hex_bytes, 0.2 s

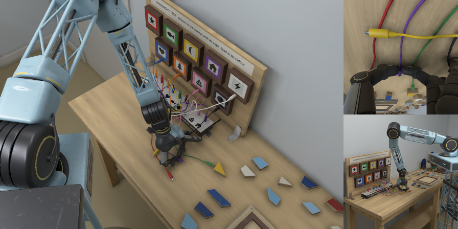R 26 1150 643, 30 94 -16, 59 -6 80, 4, tips 0 -17 157, 30 122 159, 0 11 160, -30 117 163. Base. Camera 1156, 0 80 60, 100 0 0

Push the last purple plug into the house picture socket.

800800800800800800FFF8008137F88007D481A8007F07EC8007D2824800800800
